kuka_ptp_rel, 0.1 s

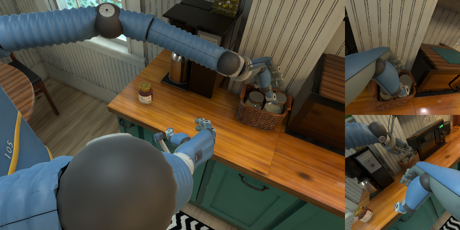R joints 117 10 20 109 137 -43 -121, 674 61 1055, 0 85 -53, 100 0 0, 89, tips 27 17 198, 42 133 199, 11 133 199, -18 65 106. L joints 94 5 62 43 57 45 -50, 1079 104 1119, 55 -38 -74, -62 -79 -5, 76, tips 26 -24 198, 42 -126 200, 11 -126 200, -18 -65 106. Torso joints 381. Camera 449 -438 1768, 21 62 -76, 96 -29 3

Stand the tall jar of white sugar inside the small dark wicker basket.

R: PTP_REL {A1 -0.03, A2 0.03, A3 0.00, A4 -0.04, A5 -0.07, A6 0.02, A7 0.04}
R: GRIP(89.8)
L: PTP_REL {A1 2.07, A2 1.87, A3 -0.36, A4 5.50, A5 -1.04, A6 2.05, A7 2.75}
L: GRIP(75.9)
